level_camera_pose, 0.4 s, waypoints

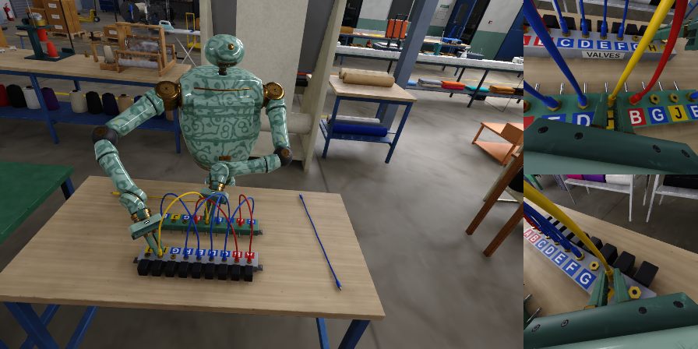R -299 811 669, 53 64 -56, -71 -2 -70, 11. L -153 815 851, -18 69 -70, -97 1 26, 11. Base. Camera 870, 5 56 83, 100 -9 0
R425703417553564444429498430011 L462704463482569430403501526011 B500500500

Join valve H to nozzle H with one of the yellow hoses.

R425708418553566446429499429000 L462708463482572433403501526000
